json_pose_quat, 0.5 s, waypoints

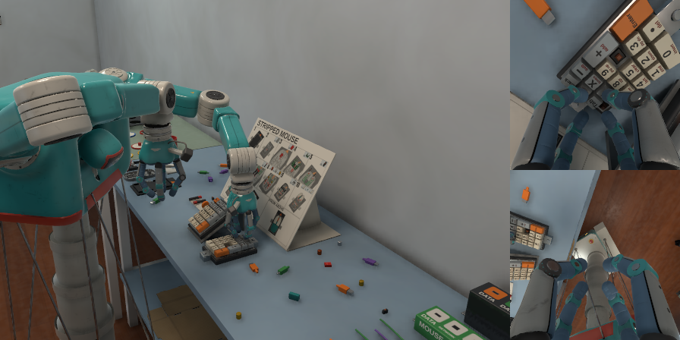R 336 -185 262, 1 -1 -100, -97 -24 -1, 29, tips 0 -21 123, 22 0 123, 0 21 123, -21 0 123. L 482 46 45, 1 0 -100, -79 -61 0, 27, tips 0 20 123, 20 0 123, 0 -20 123, -20 0 123. Base. Camera 660 -1132 702, -11 92 -37, 99 12 1
{"right": {"position": [0.336, -0.185, 0.262], "rotation": [0.001, 0.787, -0.617, 0.005], "gripper": 0.029, "thumb": [0.000, -0.021, 0.123], "index": [0.022, 0.000, 0.123], "middle": [0.000, 0.021, 0.123], "ring": [-0.021, 0.000, 0.123]}, "left": {"position": [0.482, 0.046, 0.045], "rotation": [0.000, 0.897, -0.441, 0.005], "gripper": 0.027, "thumb": [0.000, 0.020, 0.123], "index": [0.020, 0.000, 0.123], "middle": [0.000, -0.020, 0.123], "ring": [-0.020, 0.000, 0.123]}, "base": [0.000, 0.000, 0.000]}

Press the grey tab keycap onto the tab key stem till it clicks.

{"right": {"index": [0.021, 0.000, 0.123], "middle": [0.000, 0.022, 0.123]}, "left": {"position": [0.483, 0.047, 0.053], "rotation": [0.000, 0.883, -0.469, 0.004], "gripper": 0.011, "thumb": [0.000, 0.010, 0.123], "index": [0.011, 0.000, 0.123], "middle": [0.000, -0.013, 0.123], "ring": [-0.012, 0.000, 0.123]}}
